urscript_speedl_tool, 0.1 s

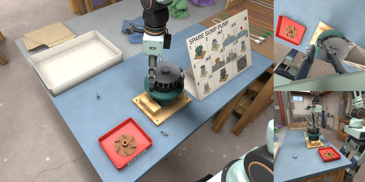R 44 492 500, -1 100 1, 16 0 99, 34. Base. Camera 724, -2 76 65, 100 3 0

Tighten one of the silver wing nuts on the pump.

speedl(in_tool([-0.001, 0.001, 0.026, 0.01, 0.00, -0.15]), a=5)
rq_move(192)
set_base([0.000, 0.000, 0.00])
